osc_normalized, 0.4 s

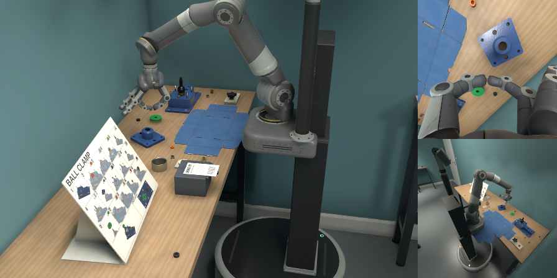R 574 8 116, 0 0 -100, 86 50 0, 1, tips 0 -14 158, 30 123 159, 0 10 160, -30 125 157. Base. Camera -110 1823 953, 21 -87 -45, -97 -23 -1

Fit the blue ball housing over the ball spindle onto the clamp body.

[0.007, 0.262, -0.117, -0.045, -0.052, 0.379, 0.32, 0.000, -0.107, 0.014, 0.000, 0.005, -0.008, 0.000, 0.106, 0.019, 0.000, 0.000, 0.000, 0.000, 0.000, 0.000]
